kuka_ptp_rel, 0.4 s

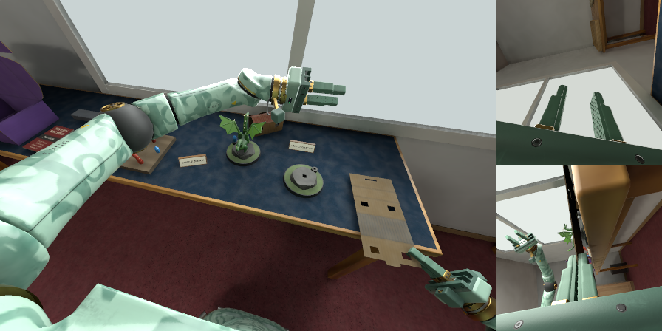R joints 0 32 16 67 -78 96 -53, 421 -380 15, 61 80 3, 4 0 -100, 1. L joints 87 18 -78 66 -29 45 145, 627 -82 319, 9 -100 -1, 42 5 -91, 32. Torso joints 253. Base. Camera 178 19 548, 62 16 -77, 25 -97 0

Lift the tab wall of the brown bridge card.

R: PTP_REL {A1 -3.51, A2 -3.81, A3 5.72, A4 17.50, A5 1.38, A6 -4.71, A7 6.65}
R: GRIP(0.3)
L: PTP_REL {A1 -0.04, A2 -0.07, A3 0.00, A4 -0.15, A5 -0.01, A6 0.09, A7 -0.08}
